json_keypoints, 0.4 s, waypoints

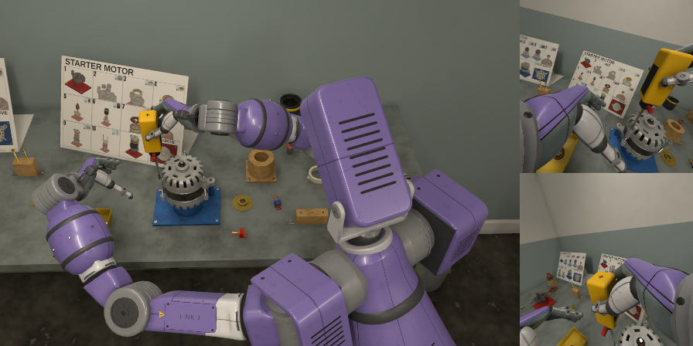R 643 175 343, 35 62 -70, 93 -33 17, 34, tips 25 28 127, 20 79 127, 3 75 128, -13 71 123. L 638 280 240, -10 -70 -71, -99 14 0, 96, tips 15 13 123, 21 -105 124, 4 -107 125, -13 -107 122. Base. Camera -218 508 1151, 54 -42 -73, -60 -80 2
{"right": {"points": [601.6, 100.5, 427.3, 618.0, 183.8, 338.3, 668.2, 166.0, 347.3], "thumb": [25.0, 28.0, 126.6], "index": [20.4, 79.1, 126.7], "middle": [2.8, 74.8, 127.7], "ring": [-12.8, 70.5, 123.1]}, "left": {"points": [650.2, 364.2, 325.0, 580.4, 288.4, 240.4, 695.2, 271.7, 240.2], "thumb": [14.9, 12.6, 122.9], "index": [21.0, -105.3, 124.4], "middle": [4.1, -106.8, 125.3], "ring": [-12.7, -106.6, 121.7]}, "base": [0.0, 0.0, 0.000]}

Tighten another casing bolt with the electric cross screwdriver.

{"right": {"points": [600.6, 100.8, 437.8, 624.2, 181.7, 350.2, 660.4, 168.8, 356.8], "thumb": [18.6, 67.4, 110.6], "index": [21.0, 62.4, 124.3], "middle": [3.9, 61.5, 124.2], "ring": [-12.4, 60.5, 121.1]}, "left": {"points": [649.8, 364.3, 325.1, 580.0, 288.5, 240.5, 694.8, 271.8, 240.3], "thumb": [15.0, 12.6, 123.0], "index": [20.9, -105.0, 124.4], "middle": [4.2, -106.5, 124.7], "ring": [-12.8, -107.0, 121.5]}}
